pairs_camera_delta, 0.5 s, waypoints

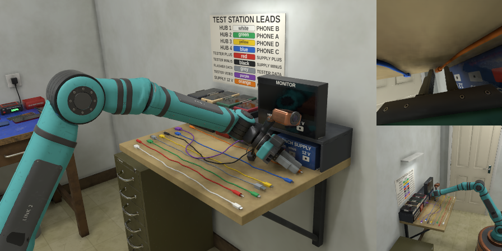R 340 132 1132, 76 60 -24, 51 -32 80, 24. Camera 535, -7 -94 -33

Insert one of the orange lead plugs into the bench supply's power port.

position x=+1 y=+1 z=+1 grip=-24
